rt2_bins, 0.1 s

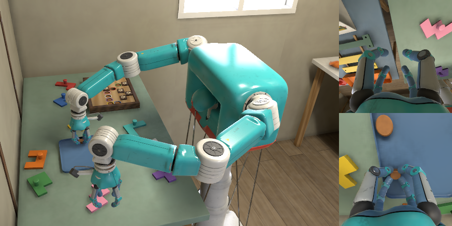R 594 -191 18, 0 0 -100, 73 68 0, 19, tips 0 -15 123, 16 0 122, 0 17 123, -17 0 123. L 577 321 177, 1 1 -100, 52 -85 -1, 45, tips 0 29 123, 29 0 123, 0 -29 123, -29 0 123. Base. Camera 696 1074 993, -31 -77 -55, -94 33 6

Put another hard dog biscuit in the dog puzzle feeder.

0 128 128 128 128 128 128 248 128 126 129 131 128 130 128 130 129 126 128 130 128 128 128 128 128 128 165 128 128 128 128 128 128 128 128 128 128 128 128 128 128 128
